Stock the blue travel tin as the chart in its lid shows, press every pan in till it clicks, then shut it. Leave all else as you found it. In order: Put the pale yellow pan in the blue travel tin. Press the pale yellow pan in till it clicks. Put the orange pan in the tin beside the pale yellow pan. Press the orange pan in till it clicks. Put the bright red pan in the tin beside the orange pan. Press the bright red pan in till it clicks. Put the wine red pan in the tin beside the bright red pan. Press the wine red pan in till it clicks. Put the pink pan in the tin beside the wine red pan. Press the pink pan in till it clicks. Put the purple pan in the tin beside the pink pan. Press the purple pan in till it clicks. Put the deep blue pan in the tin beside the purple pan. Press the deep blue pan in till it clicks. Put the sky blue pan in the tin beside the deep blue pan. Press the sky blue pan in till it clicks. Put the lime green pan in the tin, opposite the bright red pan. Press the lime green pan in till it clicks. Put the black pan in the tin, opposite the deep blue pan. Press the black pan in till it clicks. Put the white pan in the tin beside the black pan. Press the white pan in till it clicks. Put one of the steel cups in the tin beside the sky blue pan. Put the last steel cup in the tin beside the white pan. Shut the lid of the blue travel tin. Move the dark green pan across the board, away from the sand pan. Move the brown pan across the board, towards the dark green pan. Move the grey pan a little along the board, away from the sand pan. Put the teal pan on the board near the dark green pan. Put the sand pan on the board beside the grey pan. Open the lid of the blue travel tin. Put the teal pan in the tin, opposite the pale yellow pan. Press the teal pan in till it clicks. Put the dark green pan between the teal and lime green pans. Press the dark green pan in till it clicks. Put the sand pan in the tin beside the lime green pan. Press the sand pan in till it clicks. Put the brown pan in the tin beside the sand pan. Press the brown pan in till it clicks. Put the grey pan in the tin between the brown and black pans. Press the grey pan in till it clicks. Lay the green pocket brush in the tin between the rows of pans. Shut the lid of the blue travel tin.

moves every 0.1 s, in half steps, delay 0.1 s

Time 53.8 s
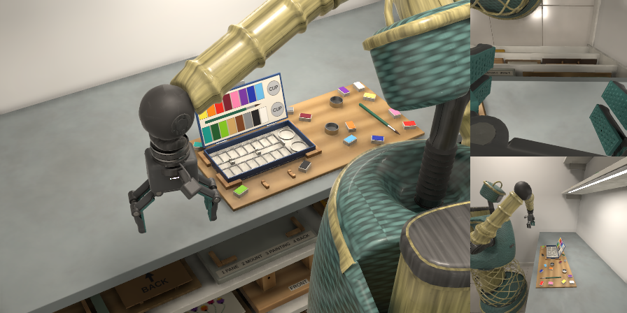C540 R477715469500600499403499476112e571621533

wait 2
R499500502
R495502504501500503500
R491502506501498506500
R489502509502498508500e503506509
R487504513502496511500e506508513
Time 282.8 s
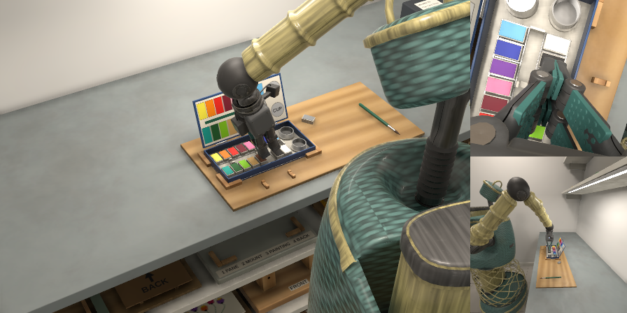C540 R522751560529594517549500413000e599623551

R502524501
hold
hold
R502510501e496506502
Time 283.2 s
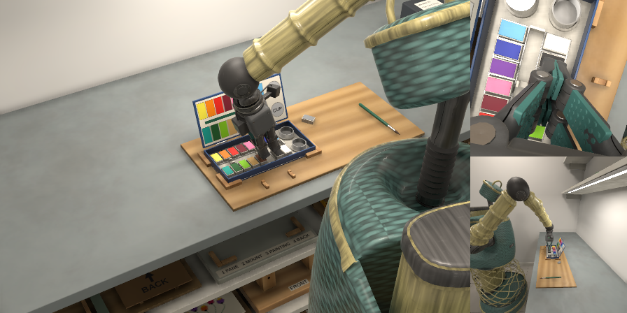C540 R522751560529594516549500413000e599623551

R502492501e503498499
R502474501e510488492
R506458502501498498538e519482489
R526458508500492500500e543480493
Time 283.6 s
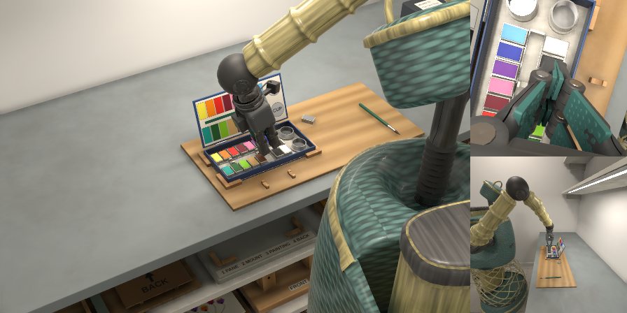C540 R523746561530594517550500413000e602621550

R550466519500486500500e566480498
R570480532500478500500e580486505
R577492539500472500500e587494510
R568498550500468500500e584504515
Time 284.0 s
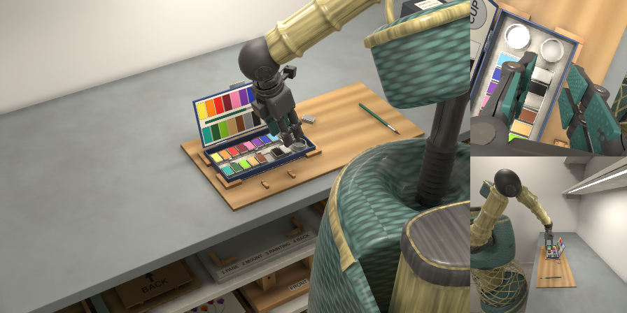C540 R536742567526594521563500422038e618618551

R556500564501468498500e576514519
R539500579501466498500
R531500588500464500500
R525502596500466500500e554532526
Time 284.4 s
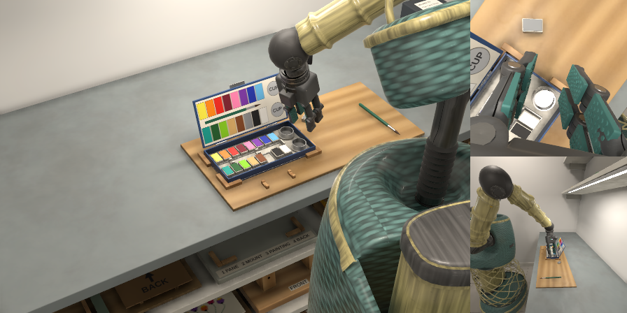C540 R546742583520594527581500441038e634622556

R521508595501468498500e545536530
R515520575501476498500e528534526
R508526549502486501500
R502518523502492501500
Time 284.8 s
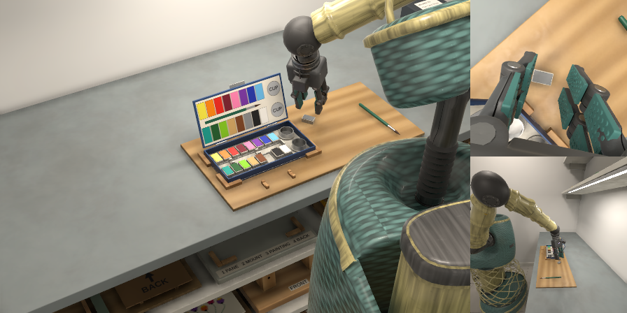C540 R549745599515594530590500456038e641630561

R500506507
hold
hold
R500514500
